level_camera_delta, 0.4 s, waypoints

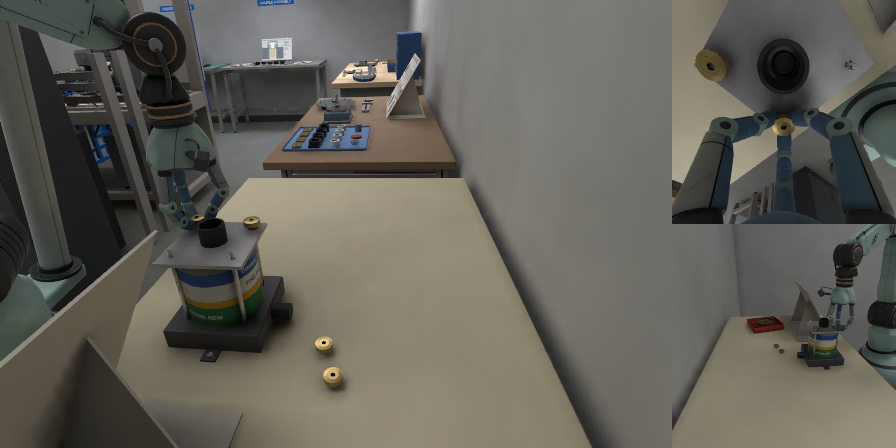R -237 264 540, -1 100 0, -99 -1 -14, 19, tips 0 -18 146, 16 8 145, -15 9 146. Base. Camera 431, -2 47 88, 100 5 0

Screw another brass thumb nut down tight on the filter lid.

R500499500499600499485t500519490i476487484m526484482 B500500500
